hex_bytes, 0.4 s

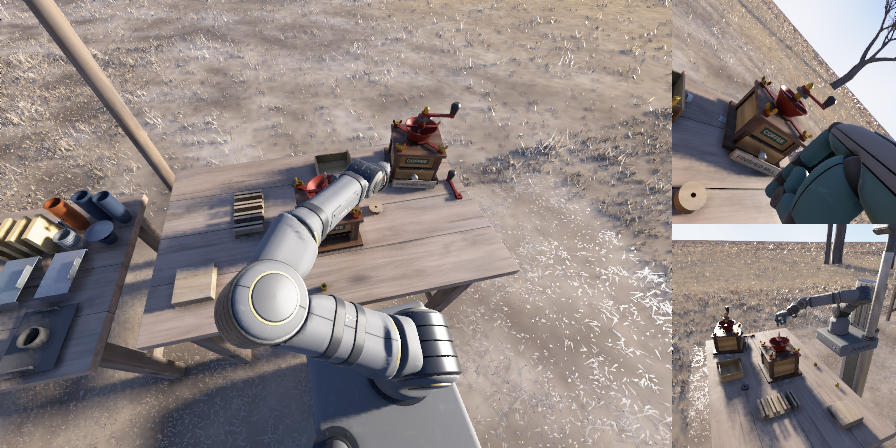R 119 515 503, 12 97 21, 51 -24 82, 0, tips 18 37 68, 15 40 104, 5 37 62. Base. Head -11 54. Camera 1525, 0 81 58, 100 0 0

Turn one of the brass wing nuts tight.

8C05F39337D37ED853FFF800800800800800800800800800800800800800800
